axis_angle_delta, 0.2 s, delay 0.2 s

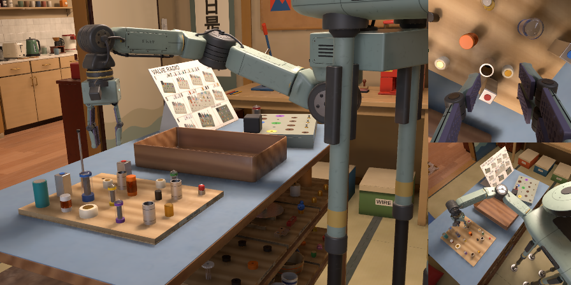R 543 491 154, 0 -1 -100, 61 80 -1, 45. Base. Camera -558 1004 439, 77 -59 -25, -62 -78 -4

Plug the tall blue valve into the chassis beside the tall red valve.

position: -1.5 7.0 -2.6; rotation: 0.84 -0.54 0.03 0.5
base: 0.0 0.0 0.0
